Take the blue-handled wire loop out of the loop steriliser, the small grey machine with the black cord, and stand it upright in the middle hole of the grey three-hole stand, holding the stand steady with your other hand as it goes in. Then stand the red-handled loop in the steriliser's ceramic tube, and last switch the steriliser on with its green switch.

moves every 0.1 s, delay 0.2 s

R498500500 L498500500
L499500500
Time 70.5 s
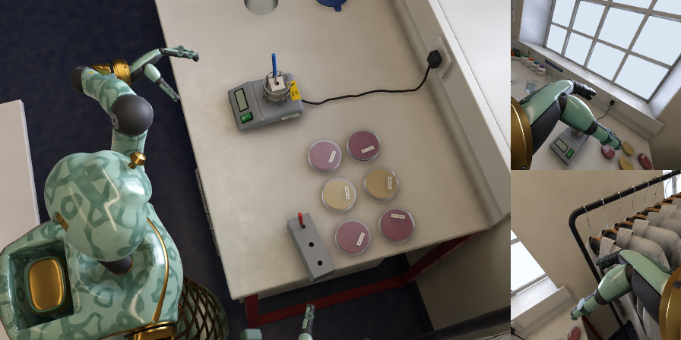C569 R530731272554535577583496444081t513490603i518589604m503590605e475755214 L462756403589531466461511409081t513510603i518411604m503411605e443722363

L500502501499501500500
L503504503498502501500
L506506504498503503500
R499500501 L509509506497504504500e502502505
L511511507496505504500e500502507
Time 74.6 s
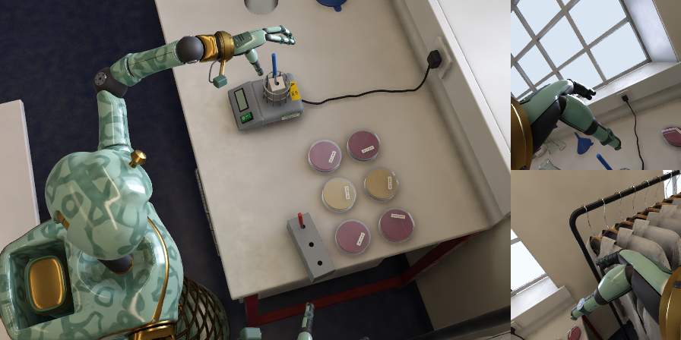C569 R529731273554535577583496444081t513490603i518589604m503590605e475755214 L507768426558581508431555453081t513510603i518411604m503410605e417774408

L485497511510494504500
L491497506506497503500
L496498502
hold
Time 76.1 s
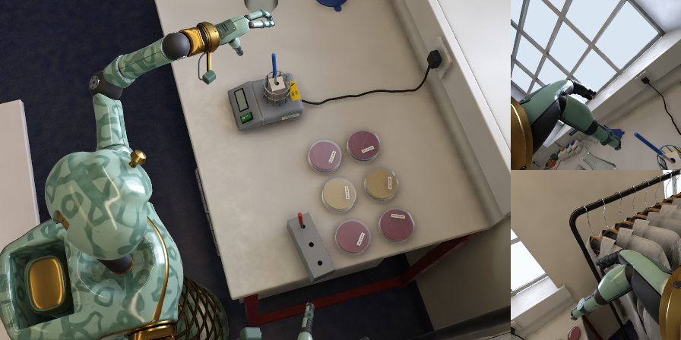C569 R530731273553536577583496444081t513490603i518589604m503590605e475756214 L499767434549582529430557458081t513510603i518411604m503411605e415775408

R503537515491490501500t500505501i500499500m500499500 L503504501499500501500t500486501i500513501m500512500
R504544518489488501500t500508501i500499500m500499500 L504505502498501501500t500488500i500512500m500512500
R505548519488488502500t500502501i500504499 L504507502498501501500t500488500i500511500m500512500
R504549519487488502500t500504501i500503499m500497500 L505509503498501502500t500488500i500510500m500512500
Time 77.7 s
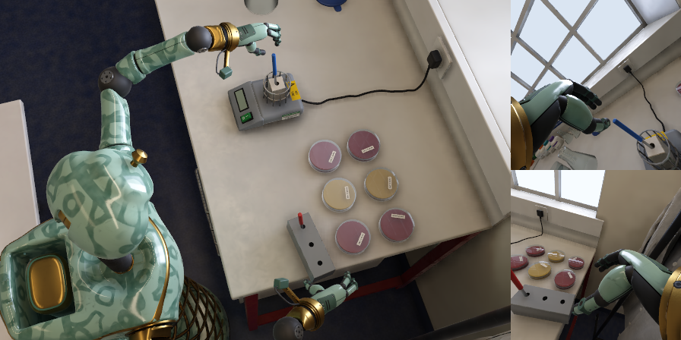C569 R537810307499586551598491518076t513495604i518584605m503583605e497766230 L507787441540591514420542457027t513479604i518442605m504439605e420773409

R503541517490490501500 L499506500499501501500
R502530513493492501500e512511527 L498504499
R501519507495495500500 L499503498
R500509502
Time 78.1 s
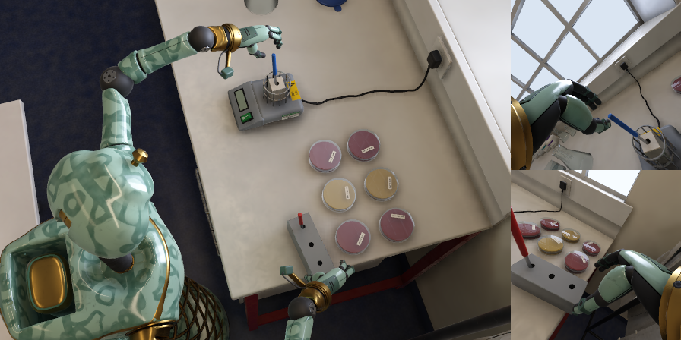C569 R539831316488593534593498537076t513495604i518584605m503583605e505769243 L508791442538592512419539457031t513482605i518439605m504439605e421773409

hold
hold
hold
hold
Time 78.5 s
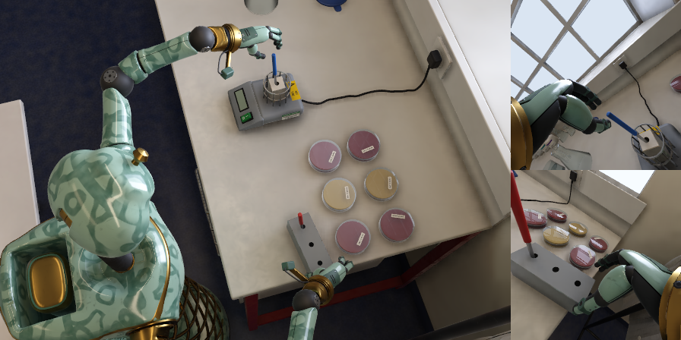C569 R539834317488594532592499538076t513495604i518584605m503583605e505770245 L508791442538592512419539458031t513482605i518439605m504439605e421773409

hold
R498500498
R497500498
hold
hold
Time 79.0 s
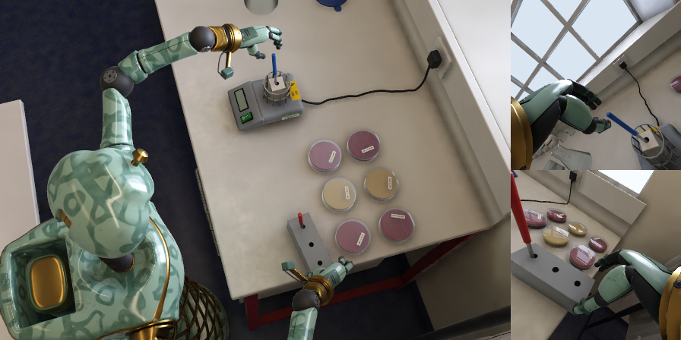C569 R539833317488594532592498538076t513495604i518584605m503583605e505770245 L508792442538592512419539457031t513482605i518439605m504439605e421773409

hold
R498505499 L499505497
R498511500 L500511497
R498518501 L501517497
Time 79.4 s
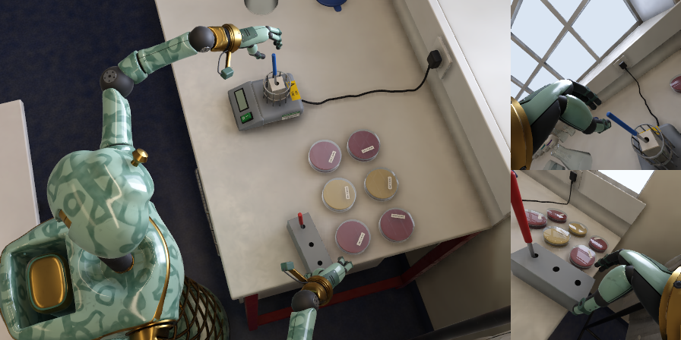C569 R539834317488594532592499538076t513495604i518584605m503583605e505771245 L508792442538592512419539457031t513482605i518439605m504439605e420773409

R497522501 L501521496
R497520501500501500500 L500518496500500501500
R498514500 L500513497
R498507499 L499506497
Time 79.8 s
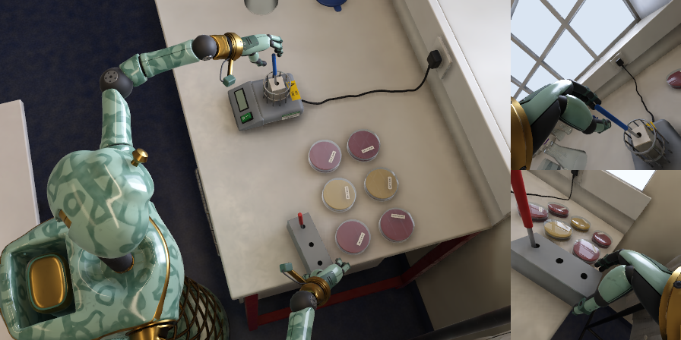C569 R539843318488594532593499538076t513495604i518584605m503583605e506777247 L509801441538592512418539457031t513482605i518439605m504439605e420774409

hold
hold
hold
L499500498t500494500i500502501m500503501
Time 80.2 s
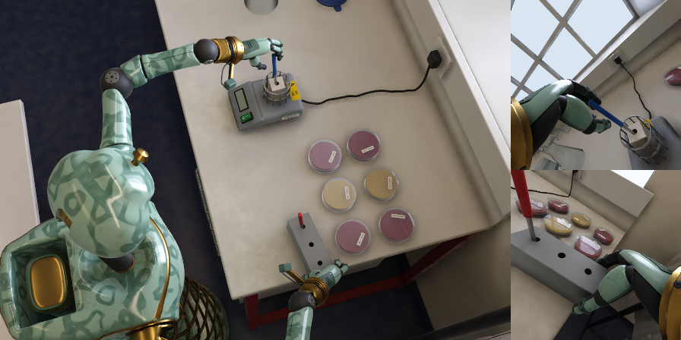C569 R538845318488594532593499537076t513495604i518584605m503583605e506778247 L509802441537592512418539457031t513482605i518439605m504439605e420775409

Li501503500m499504499
R499500499 Lt501489498i501505499m500505498
Lt501490497i501505499m500505498
Lt501490497i500505499m500505498
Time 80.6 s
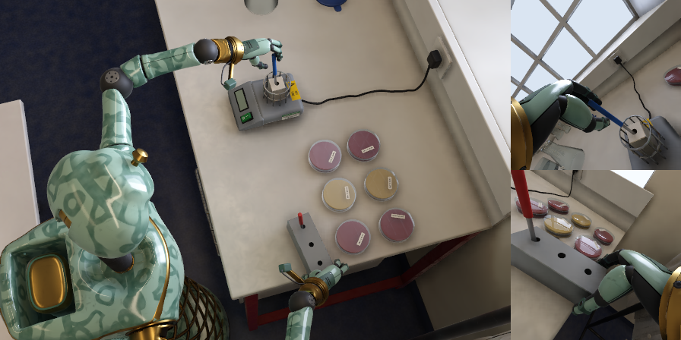C569 R538844318488594532593499537076t513495604i518584605m503583605e506778248 L509802441537592512418539457021t513476604i518442605m503443604e420775409

Lt502490497i500505499m500504499
Lt502490496i500505499m500504499
Lt502490496i500505499m500504499
Lt501491495i499504499m500504499
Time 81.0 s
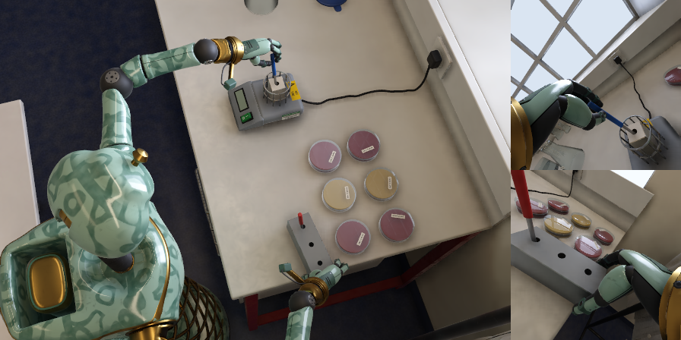C569 R538844318488594532593499537076t513495604i518584605m503583605e506778248 L509802441537592512418539457004t515464601i519448604m503448603e420775409

Lt501491495i499505498
Lt500491495
hold
Rt500505500i500496500m500496500 L499498498t500493497
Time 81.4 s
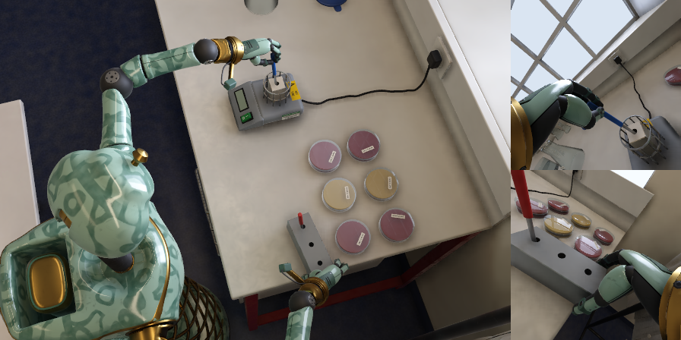C569 R538844318488594532593499537076t513495604i518584605m503583605e506778248 L509802441537592512418539457000t516460599i518449604m503449603e420775409

Rt500506500i500495500m500495500 L499491498
Ri500495500m500495500 L498482498
Rt500505500i500495500m500495500 L498470498
Rt500505500i500495500m500495500 L498460496
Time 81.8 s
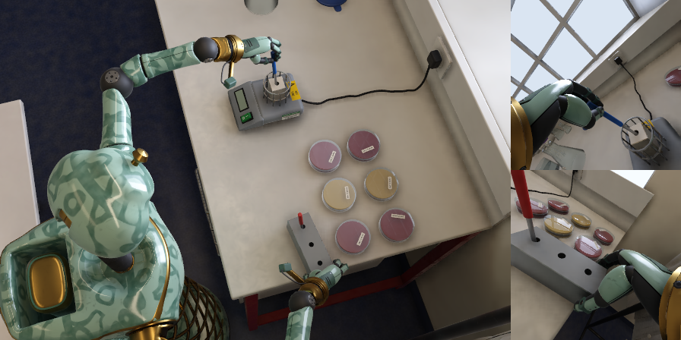C569 R538844318488594532593499537065t513501604i518578605m504579605e506778248 L509797441537592512418539457000t516460599i518449604m503449603e420774409

Rt500506500i500495500m500495500 L500458489500501500500
Rt500505500i500495500m500495500 L504462479500502500500
Rt500505500i500495500m500495500 L510475464501506500500
Rt500501500i500499500m500499500 L515490453501509501500
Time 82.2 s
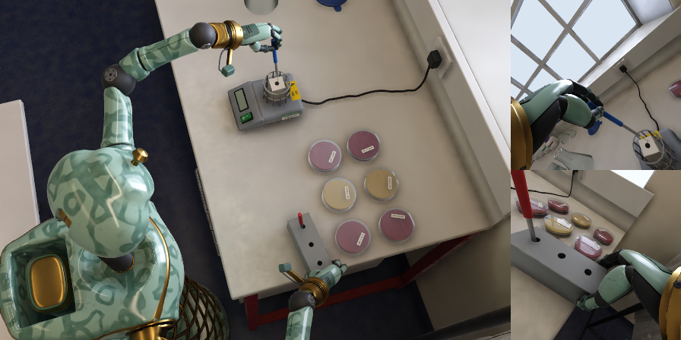C569 R538844318488594532593499537056t513505604i518574605m504574605e506778248 L509782437537592511418538459000t516460599i518449603m503449603e423769409

Rt500506500i500498500 L516498448501510501500
Rt500510500i500495500m500498500 L516501447501510500500
Rt500511500 L516502447501510500500
Rt500511500i500493500m500496500 L516502446500510501500
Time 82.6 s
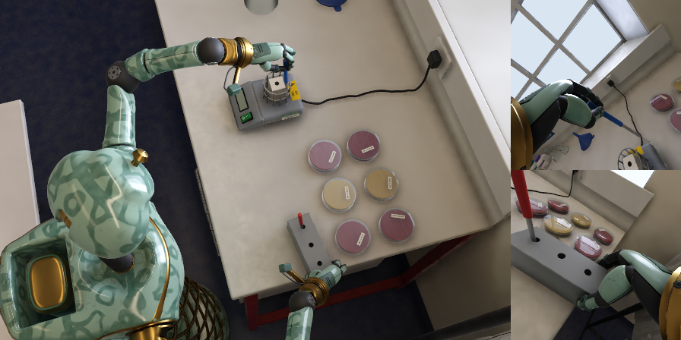C569 R539844318488594532593499537055t513506604i518573605m504573605e506778248 L516779416538592508412538471000t516460599i518449603m503449603e426766408

L516502446500510501500e523488496
L515503446500511501500e525490495
Rm500496499 L514504447501512501500
L514503447501512501500
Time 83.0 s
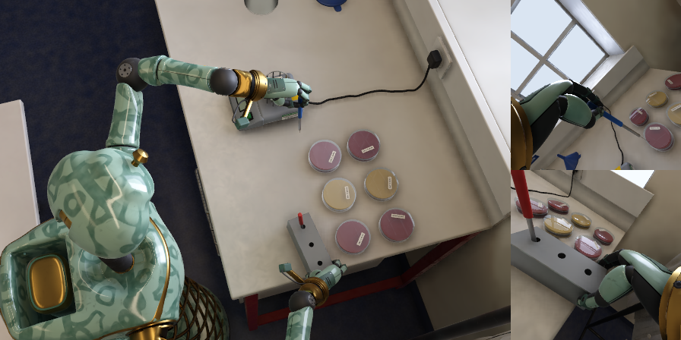C569 R539844318488594532593499537054t513507605i518573605m504573606e506778248 L524780393537593503408537485000t516460599i518449603m503449603e435761407

L513503447500511501500
L511505446500510501500
L510507446500507500500e532491484
L508507446500505500500e533493481
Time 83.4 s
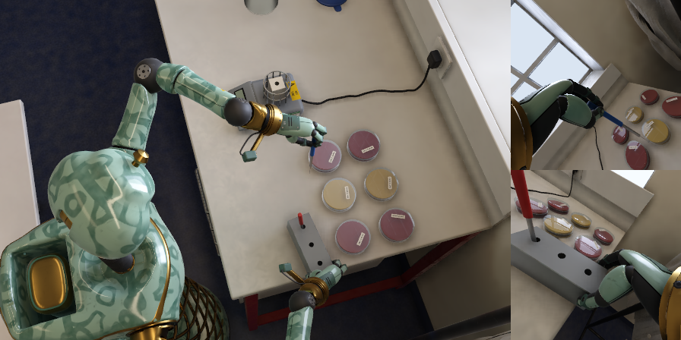C569 R539844318488594532593499537054t513506605i518573605m504573605e506778248 L530782369535594499406535501000t516460599i518449603m503449603e446755402

L504510446500505500500e532494479
L501513447500506500500
L497516453500507500500
L494518461501507500500
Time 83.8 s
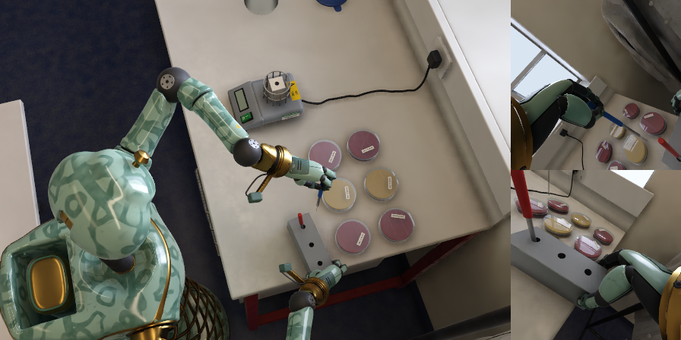C569 R539844318488594532593499537054t513506605i518573605m504573605e506778248 L532787346535594496407535508000t516460599i518449603m503449603e459752393

L495517474500505500500
L497514485500503501500
L498508494
L498502500499501500500
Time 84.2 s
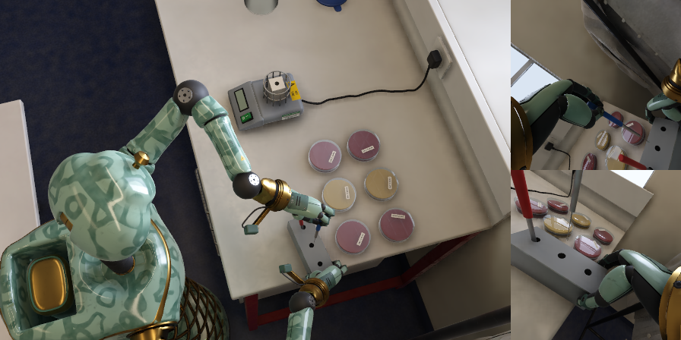C569 R539844318488594532593499537054t513506605i518573605m504573605e506778248 L531794333534594495407534516000t516460599i518449603m503449603e465752387

hold
hold
L498500500
hold
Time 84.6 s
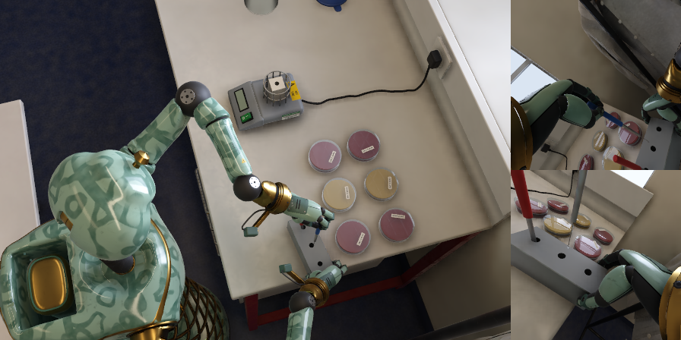C569 R539844318488594532593499537054t513506605i518573605m504573605e506778248 L531795333534594494407534516000t516460599i518449603m503449603e465753388

R498500500
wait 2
L498507499504500500500
L497514498506500500500
R498500500 L497515498504500500500
L498514499
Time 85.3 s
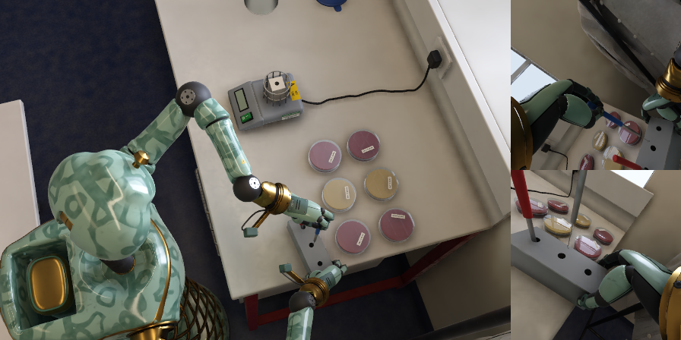C569 R538844318488594532593499537054t513506605i518573605m504573605e506778248 L531797333534594497407534517000t516460599i518449603m503449603e467753386

L499515500501500500500
L499517499501500500500
L499520498502500500500
L499521497502500501500
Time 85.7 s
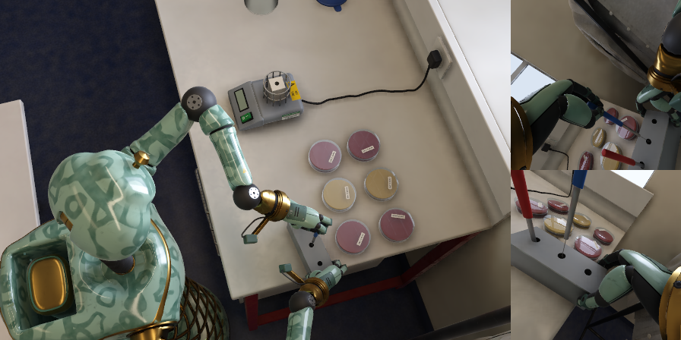C569 R538844318488594532593499537054t513506605i518573605m504573605e506778248 L531804333534594500407533518000t516460599i518449603m503449603e469757386

L500519496502500501500
L500516497502500501500
L499512498
L499507499501500500500
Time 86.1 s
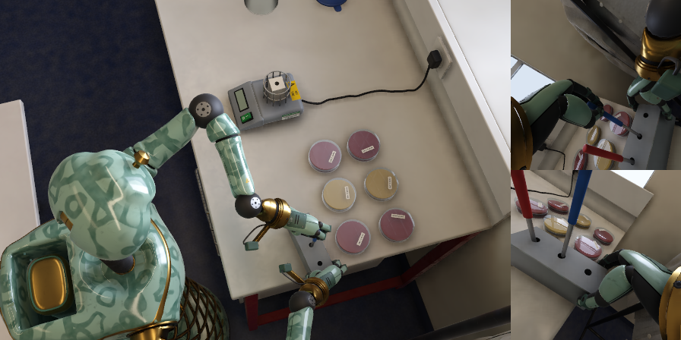C569 R539844318488594532593499537054t513506605i518573605m504573605e506778248 L531812331532595503407531519000t516460599i518449603m503449603e473761383

L498503500
hold
Rt501510500 L498500500
hold
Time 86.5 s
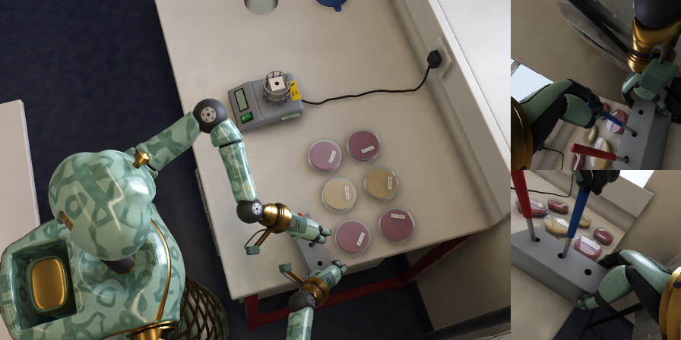C569 R539844318488594532593499537054t513506605i518573605m504573605e506778248 L531815331532595504407531520000t516460599i518449603m503449603e473762383

hold
hold
L498500501
L498500502
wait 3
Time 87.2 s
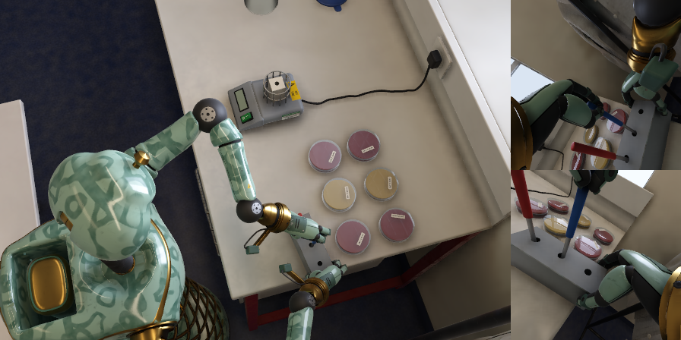C569 R538844318488594532593499537054t513506605i518573605m504573605e506778248 L531815331532595504407531520000t516460599i518449603m503449603e473762383

Lt500497498i500502499m500502499
Lt500501500i500501500m500501500
Lt500502500i500498500m500498500
Lt500503500i500497500m500497500
Lt500503500i500496500m500496500
L498499500t499511503i500493501m500493501
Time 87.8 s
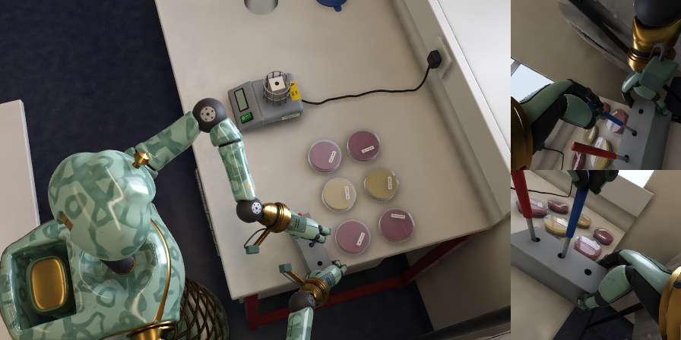C569 R538844318488594532593499537054t513506605i518573605m504573605e506778248 L531815331532595504407531520002t516462599i519447604m502447603e473762383

L498494500t498514504i499493501e500501500
L498487500t498514504i499496501m501496501
L498477501t498510503i499498501m501498501
L497470502t499507502
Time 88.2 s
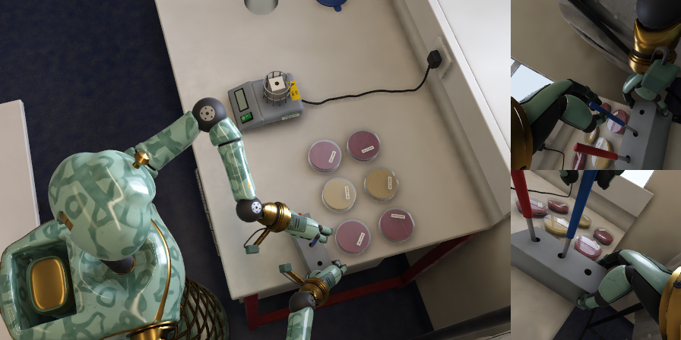C569 R539844318488594532593499537054t513506605i518573605m504573605e506778248 L531812331532595504407531520022t514474602i518440605m503440604e472761383

L493477505500505499500t499504501
L490488509500511497500
L489497512501514497500
L488501513501516497500t500501500
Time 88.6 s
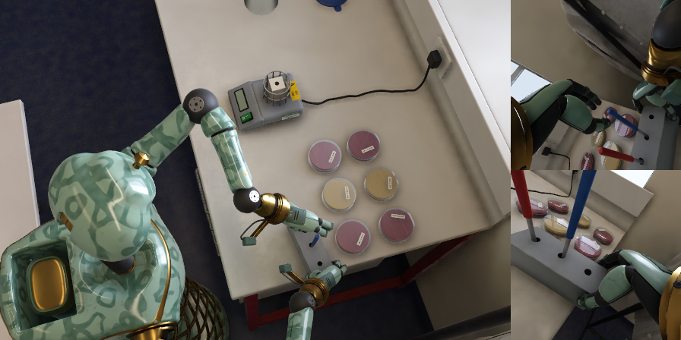C569 R538844318488594532593499537054t513506605i518573605m504573605e506778248 L528803334535594501410533530029t513481604i518440605m503439605e467756388

L487502513501517496500
L487503513501516496500
L487503513501516497500
L487503511501516497500
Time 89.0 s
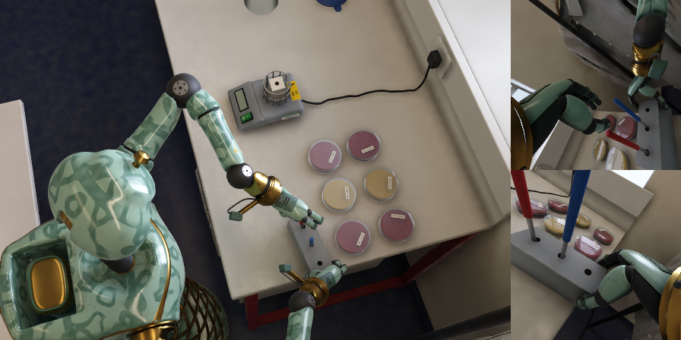C569 R538844318488594532593499537054t513506605i518573605m504573605e506778248 L524804340539592493423537551030t513482604i518440605m503439605e457758397

L489503509500513498500
L492502506500509498500
hold
L498500500500501500500
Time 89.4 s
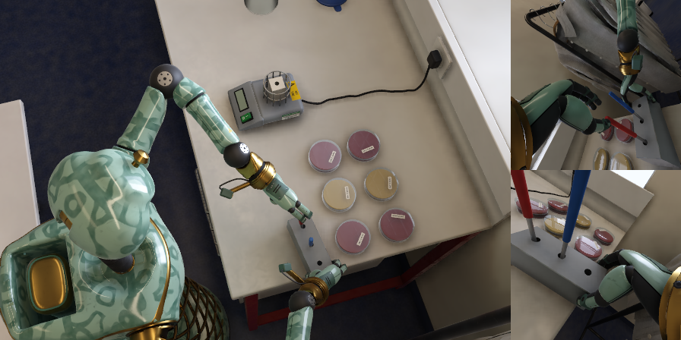C569 R538844318488594532593499537054t513506605i518573605m504573605e506778248 L520804343540590486433540563030t513482604i518440605m503439605e450758401

hold
hold
L499500498
hold
